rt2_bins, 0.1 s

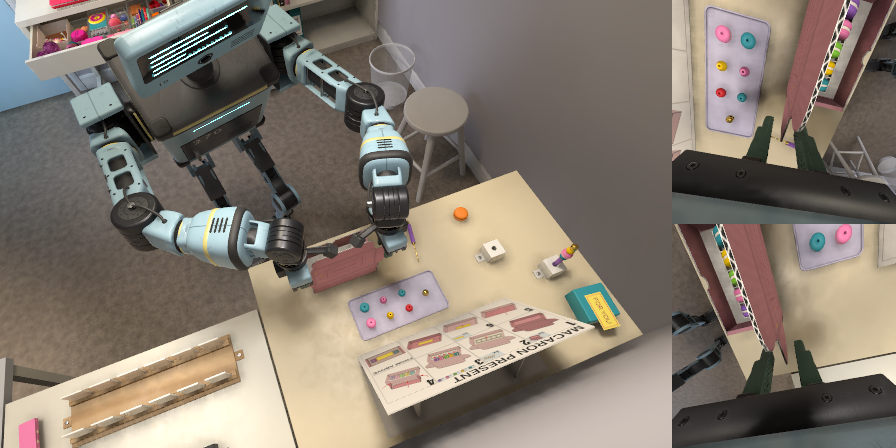R 631 -60 881, 0 2 -100, 96 -26 -1, 28. L 686 153 878, 1 0 -100, -97 24 -1, 28. Base. Camera 983 -141 1752, -42 23 -87, 57 82 -6

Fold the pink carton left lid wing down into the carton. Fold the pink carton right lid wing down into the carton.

0 128 128 128 128 128 128 255 128 128 128 128 128 128 255 128 128 128
